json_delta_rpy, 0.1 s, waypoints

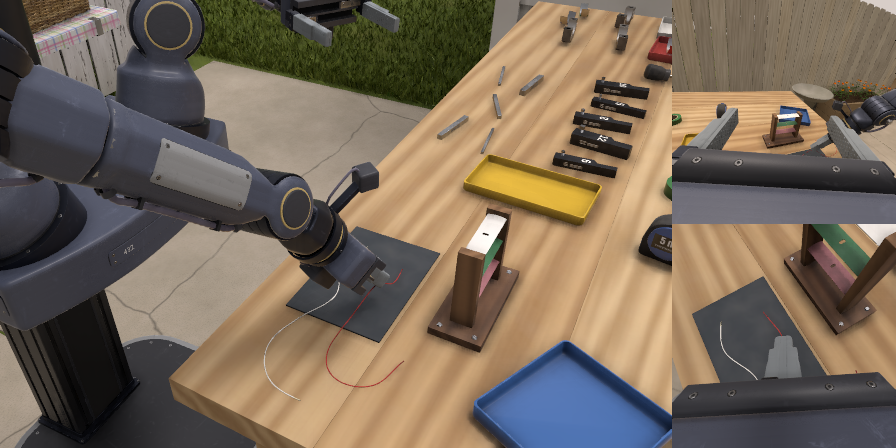R 501 21 851, 31 56 -77, 87 -50 0, 0. L 370 250 1081, 88 -46 -7, -46 -89 6, 110. Camera 735 -551 1392, -37 72 -60, 90 44 -2

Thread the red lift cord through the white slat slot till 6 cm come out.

{"right": {"position": {"x": -0.1, "y": -0.1, "z": 9.3}, "rotation": {"roll": 0.8, "pitch": 1.6, "yaw": -2.6}}, "left": {"position": {"x": -0.4, "y": -0.9, "z": 0.1}, "rotation": {"roll": 0.0, "pitch": -0.1, "yaw": 0.0}}}
